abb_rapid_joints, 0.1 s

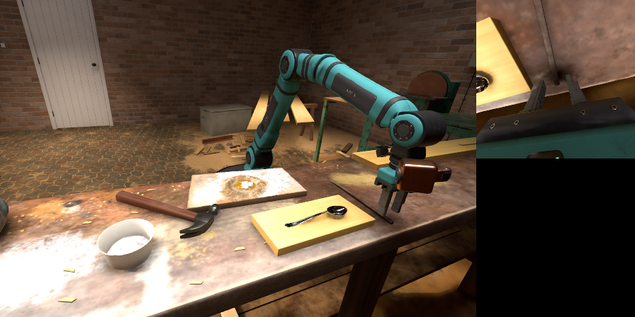R joints 2 24 84 0 72 1, 881 -29 36, 0 1 -100, 5 100 1, 41. Camera 1213 -617 393, -85 35 -39, 37 93 4
MoveAbsJ [2.1,23.7,83.8,0.3,72.2,0.7], vmax, fine, tool0;
g_MoveTo 40.8;

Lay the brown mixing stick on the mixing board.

! wait
